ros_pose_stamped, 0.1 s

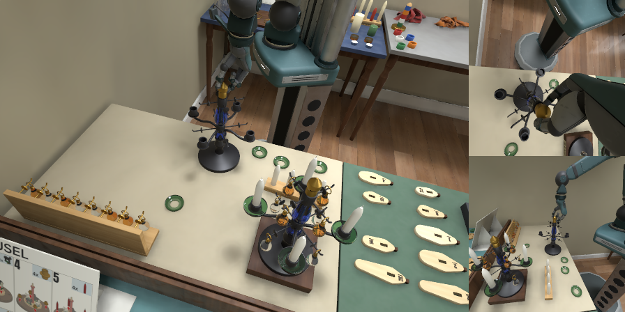R 363 343 297, 57 21 -80, -75 -28 -60, 15, tips 14 27 124, 15 69 125, 6 43 73. Base. Camera 539 1039 785, -21 -64 -73, -97 23 8
pose: {position: {x: 0.3634, y: 0.3433, z: 0.2972}, orientation: {x: -0.779, y: 0.540, z: -0.181, w: 0.262}}
gripper: {position: 0.0147}
thumb: {thumb_x: 0.0143, thumb_y: 0.0265, thumb_z: 0.1237}
index: {index_x: 0.0154, index_y: 0.0692, index_z: 0.1251}
middle: {middle_x: 0.0059, middle_y: 0.0433, middle_z: 0.0727}
base: {forward: 0.0000, left: 0.0000, turn_left: 0.000}

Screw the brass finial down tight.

pose: {position: {x: 0.3635, y: 0.3447, z: 0.2966}, orientation: {x: -0.624, y: 0.714, z: -0.239, w: 0.210}}
gripper: {position: 0.0000}
thumb: {thumb_x: 0.0165, thumb_y: 0.0373, thumb_z: 0.1213}
index: {index_x: 0.0171, index_y: 0.0571, index_z: 0.1226}
middle: {middle_x: 0.0063, middle_y: 0.0433, middle_z: 0.0697}
base: {forward: -0.0001, left: 0.0000, turn_left: 0.000}
